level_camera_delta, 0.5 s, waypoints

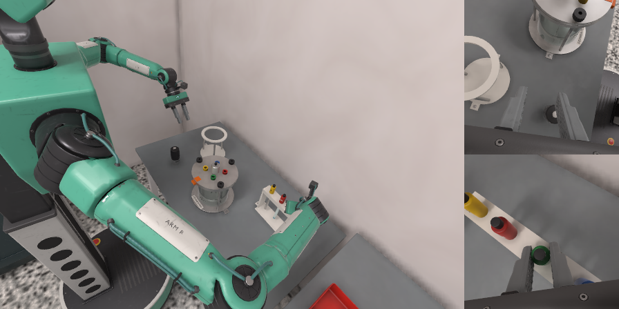R 336 723 504, 9 81 59, 99 0 -14, 20. L -165 621 906, 41 82 -40, -71 1 -71, 36. Base. Camera 895, 8 67 74, 99 -12 0

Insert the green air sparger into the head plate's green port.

R500462500500500500490 B500500500
